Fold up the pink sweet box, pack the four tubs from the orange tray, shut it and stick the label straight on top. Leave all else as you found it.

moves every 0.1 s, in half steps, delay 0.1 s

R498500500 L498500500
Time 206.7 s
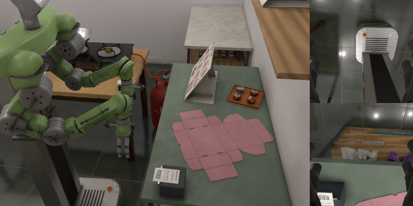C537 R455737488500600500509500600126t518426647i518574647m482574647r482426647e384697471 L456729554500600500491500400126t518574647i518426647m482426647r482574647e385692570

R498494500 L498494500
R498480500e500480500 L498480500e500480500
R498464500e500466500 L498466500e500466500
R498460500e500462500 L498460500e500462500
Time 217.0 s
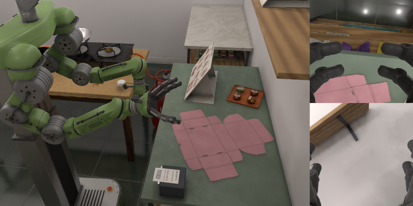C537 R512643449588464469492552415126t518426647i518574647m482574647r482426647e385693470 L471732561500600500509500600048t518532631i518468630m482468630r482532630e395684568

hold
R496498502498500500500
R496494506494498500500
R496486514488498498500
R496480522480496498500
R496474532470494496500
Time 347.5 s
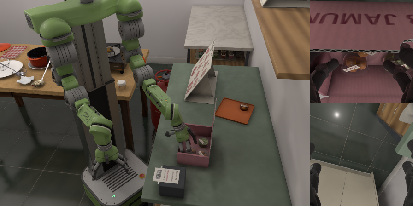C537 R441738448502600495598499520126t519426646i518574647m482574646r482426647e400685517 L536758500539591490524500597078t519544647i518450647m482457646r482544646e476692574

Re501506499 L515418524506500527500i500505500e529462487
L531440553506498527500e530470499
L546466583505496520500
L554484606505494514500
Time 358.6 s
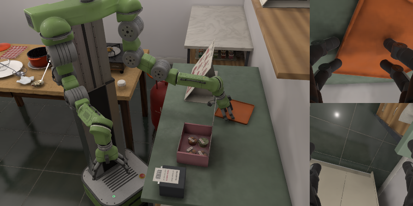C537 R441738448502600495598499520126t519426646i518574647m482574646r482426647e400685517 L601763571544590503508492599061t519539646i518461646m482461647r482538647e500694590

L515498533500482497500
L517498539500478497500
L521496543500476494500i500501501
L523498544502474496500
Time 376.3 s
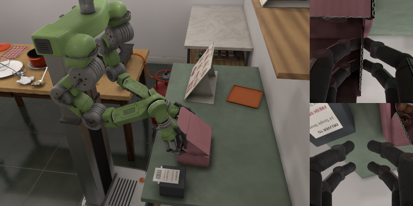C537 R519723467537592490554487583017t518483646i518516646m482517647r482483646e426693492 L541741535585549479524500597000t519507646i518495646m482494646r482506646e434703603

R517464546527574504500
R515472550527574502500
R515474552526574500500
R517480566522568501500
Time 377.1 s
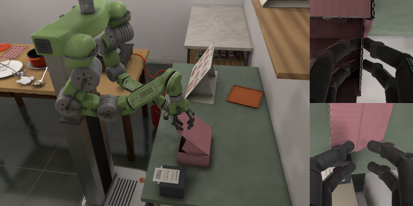C537 R527711495525597493596475492017t518483646i518516646m482517647r482483646e442683493 L541741535585549479524500597000t519507646i518495646m482494646r482506646e434703603

R492522562506514499500
R484522531
R489512510502500500500
hold
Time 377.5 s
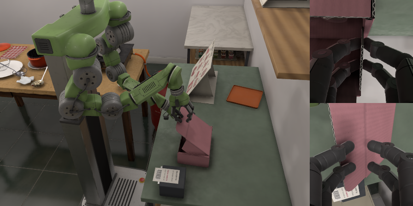C537 R527715509524597494594476476017t518483646i518516646m482517647r482483646e443683496 L541741535585549479525500597000t519507646i518495646m482494646r482506646e434703603

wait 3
Rr500499501
R500500500
R500502502
hold
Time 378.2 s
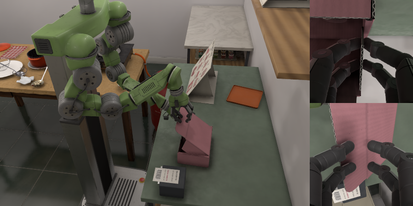C537 R527715509523597494594476476017t518483646i518516646m482517647r482483647e443683496 L541741535585549479525500597000t519507646i518495646m482494646r482506646e434703603

Rr500499500
hold
Rt500503500i500498500m500496500r500503500 Lt500481490i500530481m500528483r500473484
R496500501t500505500i500496500m500494500r500505500 L498498500501500504500t500493497i500511495m500510495r500490495
R494502501r500505500 L496498501501500506500t500501500i500499500m500499500r500501500
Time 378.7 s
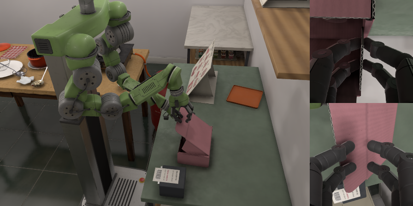C537 R527716510523597494594476476015t518485647i518516646m482515647r482485647e443684496 L541741535584549479525500597000t519507646i518495646m482494646r482506646e434703603

R492502501t500505500i500496500m500494500r500505500e498512500 L496500501501500504500t500501500m500499500e500496500
R492502501t500505500i500496500m500494499r500505500e496514501 Lt500501500i500499500m500499500r500501500
R492502501t500505500i500496500m500494499r500505500e498512500 Lt500502499i500499499m500499499r500502499e500498500
R492502501t500505500i500496500m500495500r500505500e496510501 L492494501500500502500t500506499i500494499m500494499r500506499
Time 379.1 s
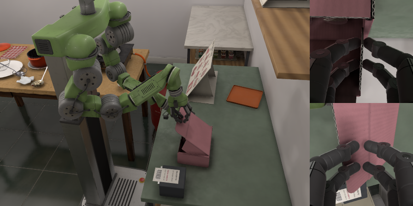C537 R525716510523597494594476476004t518491647i518511646m482508647r482491647e442685496 L540741535583551479524500597002t519510646i518492647m482491646r482509646e434702603

R492502501t500504500i500495500e498510500 L463474509504500514500t500512500i500485499m500487500r500512500
R492502501 L436458517507500523500t500516501i500481500m500483501r500516501
Ri500498499m500496498r500503498 L451468525505500520500t500518501i500481500m500482501r500518501
Rt500504498i500494497m500492496r500507497 L485486534504500514500t500518500i500482500m500482500r500519500
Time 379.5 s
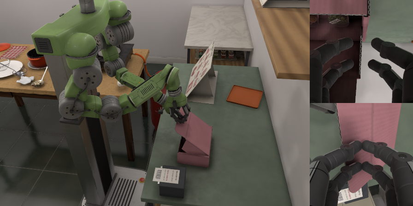C537 R524717510523597494594476476000t518494647i518508647m482507648r482494647e441687496 L531736537577561481525500597031t519524646i518477646m482478646r482521646e432696606

Rt500505498 L514496557505498522500t500514500i500486500m500485500r500516500
R498500500m500492497 L532498572509498533500t500507500
Ri500495498 L540496567510500545500t500503500i500495500
Rm500493497 L549494548511504549500
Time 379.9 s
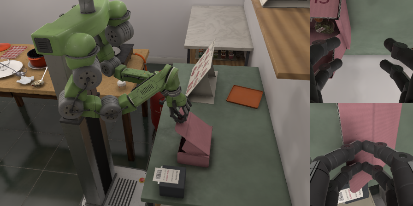C537 R524717510523597494594476476000t518495647i518508646m482507647r482495647e441687496 L535736551563576485524500597062t519539647i518462646m482461647r482539646e428692602

Rt500503498 L575486520500514540500
Rm500493497r500505497 L604480495486522528500
L617476486479526521500
Ri500496498m500494497 L616480480479526521500
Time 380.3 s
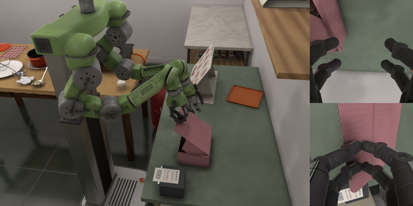C537 R524717510523597494594476476000t518495646i518508646m482507647r482494647e441687496 L553734553539589475535511593064t519540647i518460646m482460647r482540646e450690588

Rr500505498 L597498454484518531500
L574518425491508538500
L557526415495504539500
Rr500505498 L547528419497502535500
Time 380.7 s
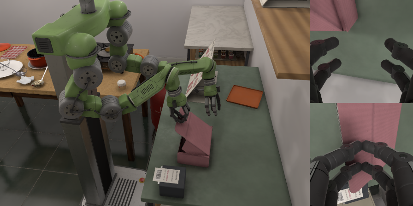C537 R524717510523597494594476476000t518495646i518508646m482506647r482494646e441687496 L572735542512592462540531586064t519540647i518460646m482460647r482540646e485682581

Rt500503499 L538526422496502531500
Rm500495498 L526526428496500527500
Rr500504498 L518526429497500523500
L502528425498500516500
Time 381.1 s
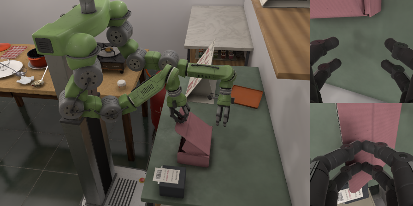C537 R524717510523597494594476476000t518495646i518508646m482506647r482494646e441687496 L580741526490591459533542585064t519540647i518460646m482460647r482540646e510671572

L474532415
Rt500502498 L454536418
L450534434
Rm500496497 L458528457
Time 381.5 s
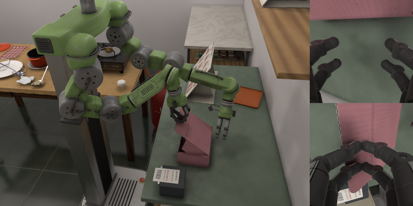C537 R524717510523597494594476476000t518495646i518508646m482506647r482494646e441687496 L575747510485590459531544584064t519540647i518460646m482460647r482540646e516669563

L465528479500500500500
Rt500503499i500497499m500496498r500503498 L475522493
L488510500
hold
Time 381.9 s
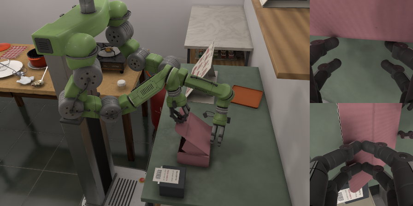C537 R524717510523597494594476476000t518494646i518507646m482507646r482494646e441687496 L569752505485590459531544584065t519540647i518460646m482460647r482540646e511674561

hold
R480528505499500496500e471512494 Le506488497
R463558509499500490500
R457570510496500488500m500496498 Li500501501
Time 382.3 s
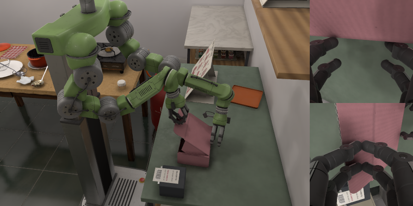C537 R522721511525597494594474476000t518495646i518508646m482507646r482494646e439688495 L569753506484590459531544584065t519540647i518459646m482460647r482540646e511673561

R461570508496500488500
R467574507496500486500t500504498i500494497m500493497r500505498
R473576508496500484500t500506497i500491496m500489495r500509496
R477574507496500482500m500489496r500510496 Li500502500
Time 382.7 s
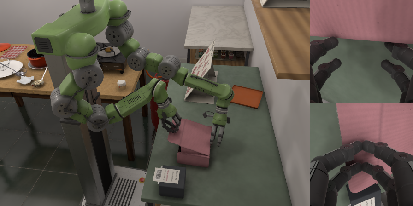C537 R514737513534594491591465477000t518496645i518508646m482506646r482494645e425696492 L569752506485590459531544584065t519540647i518459647m482460647r482540646e511672561

R478570505495500478500t500506498i500491496
R480564505494500473500i500490496m500489496
R482556504493500467500r500511496
R482554502491500465500
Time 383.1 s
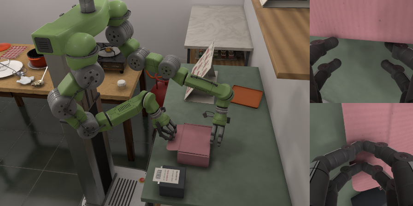C537 R511751514550585487583448479000t518497645i518508646m482506646r482495646e413701486 L569752506484590459531544584065t519540647i518459647m482460647r482540646e511672561

R482554502491500465500m500488495 Li500502500
R486556504491500465500
R490552503492498469500t500506498r500511496
R494534503495498480500 L498502500i500502500
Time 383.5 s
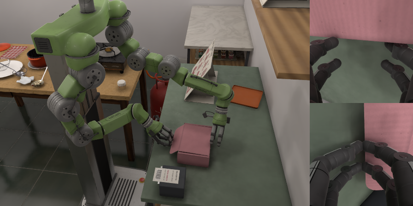C537 R508761514570569482567427483000t518496646i518507646m482506647r482495646e407704477 L569752505485590459531544584065t519540647i518460647m482460647r482540646e511672561

Rm500488495
hold
hold
R506496499501500504500t500503498i500494497m500491496r500508496
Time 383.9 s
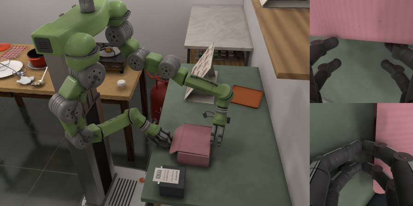C537 R508764514574564482562423484000t519496647i518507646m482506647r482495647e407706474 L569752505485590459531544584065t519540647i518460647m482460647r482540646e511672561

R510492499503500508500t500489500i500508500m500507499r500492499
R516486498503502510500t500475500i500524501m500525500r500475500
R518482498501502510500t500472500i500531502m500532500r500470500
R520476497502502512500t500479500i500533502m500534501 Li500502500
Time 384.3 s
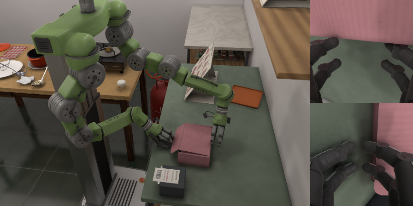C537 R510763514571568483566427483019t518479647i518514645m482514646r482481647e407705476 L569752505485590459531544584064t519540647i518460647m482460647r482540646e511672561

R518474496504502514500t500488500i500526500m500526499
R514472496504500514500t500495500i500519499m500518499r500495500
R512470498504500514500t500499500r500499500
R510470499504502516500 Li500503500
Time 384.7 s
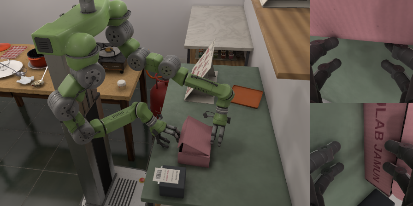C537 R513758513564575484573434482063t518463647i518542646m482543645r482464647e408704480 L569752505485590458530544584065t519540647i518460647m482460647r482540646e511672561

R510470499504500518500i500503500m500502500
R516472498505500520500i500500501m500499501
R524476497505500520500i500498501m500497501
R533482493505500520500i500497501m500496501
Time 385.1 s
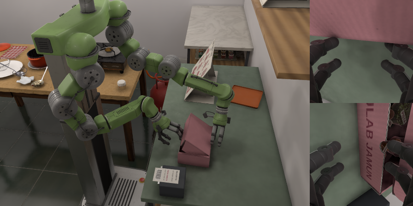C537 R515752512554583487580444480064t518464647i518544646m482544646r482464647e412703484 L569752505485590459530544584064t519540647i518460646m482460647r482540646e511672561

R537486493504502518500i500497501m500496501
R525490494504502512500i500497501m500496501
hold
Ri500499500m500497500
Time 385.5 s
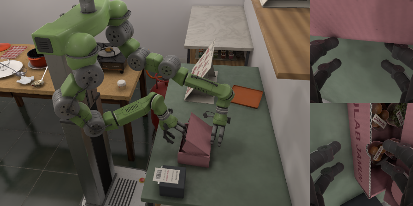C537 R521751511546588489585453478058t518464647i518538647m482538647r482464647e420703490 L569752505485590458530544584065t519540647i518460646m482460647r482540646e511672561

Ri500499500
Rm500498500
Rm500499500
hold
R486488504501500504500
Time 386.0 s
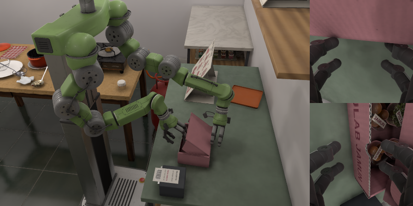C537 R521750511546588489585453478056t518464647i518535647m482536647r482464647e420703490 L569752505485590458530544584064t519540647i518460646m482460647r482540646e511672561

R453466513504500514500
R430442520505500523500m500501500
R432424518506500525500i500502500
R457414512508500525500 Li500503501
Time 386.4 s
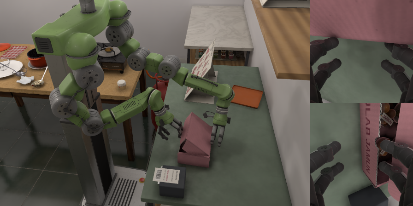C537 R512744513538592491589461477055t518464647i518535647m482535647r482464647e418699489 L569752505485590458531544584064t519540647i518460646m482460647r482540646e511672561

R498408502508500527500
R537414491506500525500i500500499e590464536
R572434482502500516500e606478534 Li500502500
R590460477i500499500e600484524
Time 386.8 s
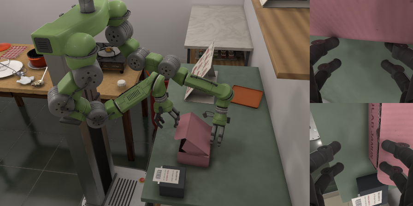C537 R510726514521598496595478476057t518464647i518537647m482536647r482464647e428691493 L569752505485590459531544584064t519540647i518460647m482460647r482540646e511672561

R588492478500500498500
R570522480497500490500
R541546488495500480500
R520556495495500480500 Li500504500
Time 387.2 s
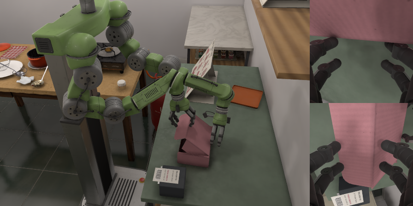C537 R528724509520598495595479476056t518464647i518536647m482536647r482464647e445690496 L569753506484590458531544584065t519540647i518459647m482460647r482540646e511672561

R516548496
R520536495501500504500r500501500
R523532495505500520500
R520530495504500518500t500501500r500502500
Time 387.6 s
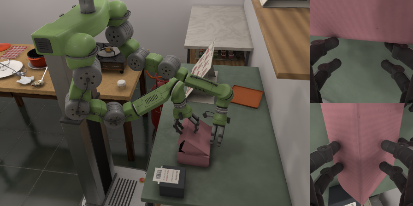C537 R533734508526596493593474476057t518463647i518536647m482536647r482463647e445696496 L569752505485590458531544584064t519540647i518460647m482460647r482540646e511673561

R500530500499500494500t500502500
R482532504494500473500
R473532506491500463500t500503500
R473528506494500473500r500503500
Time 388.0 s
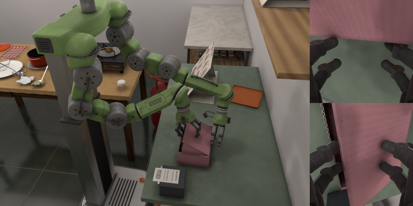C537 R534741508526596493593473476057t518463647i518536647m482537647r482463647e444699496 L569753505484590458531544584065t519540647i518459647m482460647r482540646e511672561

R480520505500498500500m500499500 Li500504500
R488516504505498523500r500503499
R492516503509500533500t500502499m500496499
R494518501509500535500t500500499i500496500
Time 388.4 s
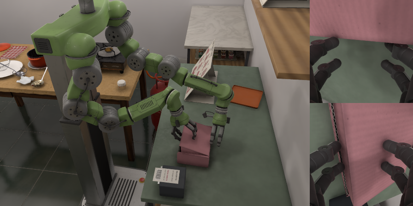C537 R530745509529595493592470477058t518465647i518539647m482539647r482466646e439701495 L569752505485590459531544584064t519540647i518460647m482460647r482540646e511672561

R496520501509500535500t500499500m500495499r500498500
R496520501508500529500
R496510499504500516500i500495499m500499500
Rm500501501
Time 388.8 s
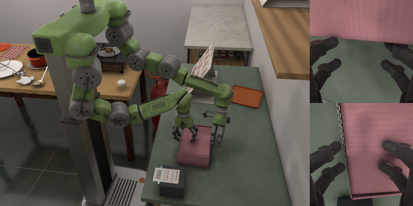C537 R529748509507600499597493476057t518464646i518537646m482535646r482465646e450696496 L569753505484590459531544584065t519540647i518459647m482460647r482540646e511673561

Ri500495500m500501501
hold
Ri500496500 Li500505500
hold
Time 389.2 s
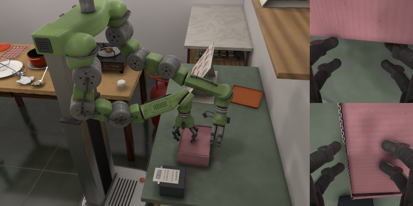C537 R529748509505600499597495476056t518464647i518537646m482536646r482465646e451696496 L569753505484590458531544584065t519540647i518459647m482460647r482540646e511673561

R497498494 L505492505
R501470482500500500500i500495501m500501502 L523468517
R509444462497498492500i500499500 L537442533i500502500
R513436436494492485500i500502500m500499500 L535426562i500498500
R507448420492480483500i500503500m500499499 L517430576504498497500i500497500
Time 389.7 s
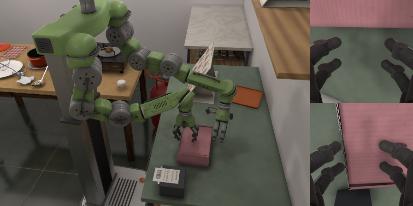C537 R530742505507600498597493476052t518464647i518533646m482537648r482465646e450694495 L574747509485590459531544584061t519540647i518464647m482460647r482540646e513669562

R493468422490460487500e481518482 L482456571509496489500i500497500
R484484430487446492500e480526485 L454478561514492482500
R478490428485438492500 L438490559519490479500
R478490428483436492500 L432492562521490477500
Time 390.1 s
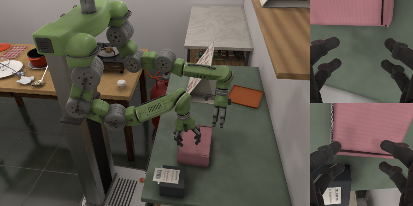C537 R531735488518598496598482504055t518464647i518535646m482536647r482465646e445697492 L572736524494593463531537588063t519540647i518461647m482460647r482540646e503669571

R485494454487456496500 L428492563523488475500
R494498483 L432492560523488477500
L455496541514492486500
L482500517
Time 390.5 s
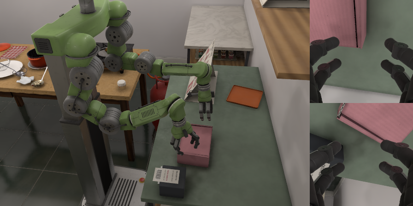C537 R528734478523597495591480536055t518464647i518535646m482536647r482465646e441700490 L558734538515597479528516595064t519540647i518461647m482460647r482540646e477675578

R502500502
hold
hold
hold
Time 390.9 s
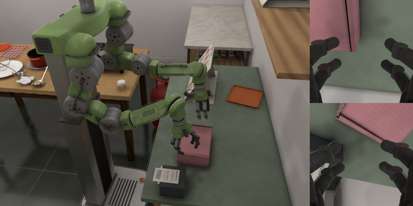C537 R528734478523597494591481536055t518464647i518535646m482536647r482465646e442700490 L557735540516597481527514595064t519540647i518461647m482460647r482540646e474677579

R494496501
R494496503 L494498501
hold
hold
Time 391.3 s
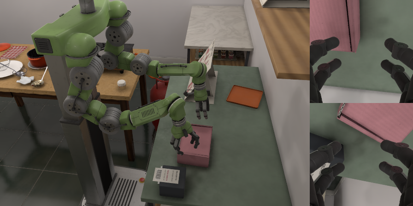C537 R527733478523597494591480536055t518464647i518535646m482536647r482465646e441700490 L556734540516597481527514595064t519540647i518461647m482460647r482540646e473677579

hold
hold
B499497500
B495486500
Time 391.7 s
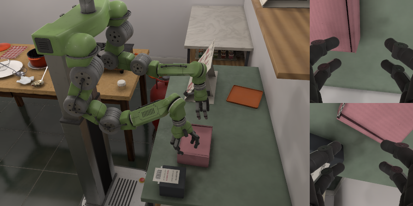C537 R528733478523597494591481536055t518464647i518535646m482536647r482465646e441700490 L556734540516597481527514595064t519540647i518461647m482460647r482540646e473678579

B489472500
B484460499
B481453499
B481453499
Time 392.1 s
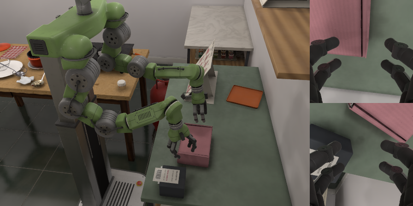C537 R522733470523597493591481536055t518464647i518535646m482536647r482465646e434700481 L550735532516597481527515595064t519540647i518461647m482460647r482540646e467677569

B484460499
L505502509500500500500 B490473499
R508500513 B496489500
hold
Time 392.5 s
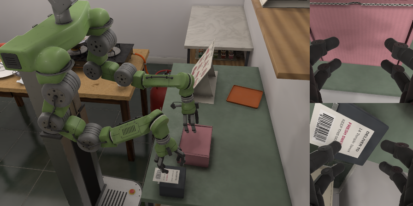C537 R509733451524597495591480535055t518464647i518535646m482536647r482465646e424700465 L537734513517597482527513595064t519540647i518461647m482460647r482540646e457678554

hold
hold
hold
R490498489502500498500
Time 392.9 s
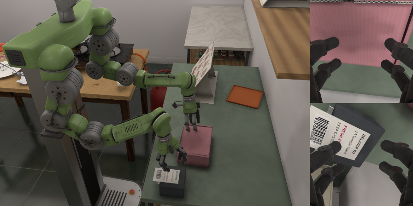C537 R511733454523597493591481536055t518464647i518535646m482536647r482465646e424700465 L540735517516597481527514595064t519540647i518461647m482460647r482540646e456678554

hold
hold
hold
hold
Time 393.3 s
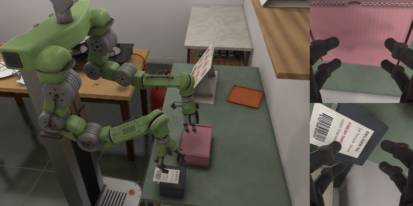C537 R510733452524597494591480536055t518464647i518535646m482536647r482465646e423700465 L538734514517597482527513595064t519540647i518461647m482460647r482540646e456678554

R477502509505516481500t500503500i500497500m500497500r500502500 L516486544484502516500t500497500i500503500m500503500r500497500
R454506515512530460500t500508500i500492500m500492500r500508500 L532470584468502533500t500492500i500508500m500508500r500492500
R446506516514536454500t500512500i500488500m500488500r500511500 L540462599461502536500t500488500i500512500m500512500r500488500
R448506516514538454500t500512500i500488500m500488500r500511500 L538464596462504534500t500488500i500512500m500512500r500488500
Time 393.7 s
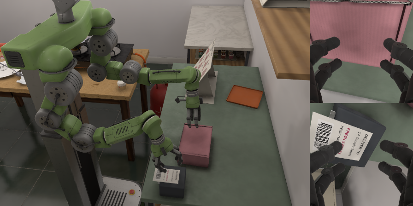C537 R506734454536593495591466524049t518467647i518533647m482533647r482467646e412703467 L542732523504595471526527593058t519537647i518463647m482463647r482537646e463674557

R450508517515538451500t500503499i500496499m500496499r500503499 L525476561477502522500t500488500i500512500m500512500r500488500
R450510517513534452500t500506498i500491498m500491498r500509498 Lt500489500i500511500m500511500r500488500
R438520507508526456500t500502500i500498500m500497500r500503500 L498498500t500497499i500505499m500505499r500496499
R427534498505516463500t500503500i500497500m500497500 Lt500499500i500502500m500502500r500499500
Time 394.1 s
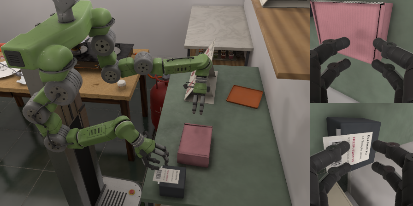C537 R496735458564576490576436495029t518477646i518522646m482523646r482476645e381705469 L548727537488588453520548585028t519522647i518477647m482477647r482523646e477668564

R420544493501506467500t500499501i500501501m500501501r500498501 Lt499500500r500501500
R422548491496502472500t500501500i500498500m500498500r500502500 Lt500495499i500506499m500506499r500495499
R449532495496500484500t500504499i500493498m500492498r500507498 Lt500499500i500502500m500502500r500499500
R482512499499500494500t500500501i500501501m500501501r500500501 Lt500499500i500502500m500502500r500499500
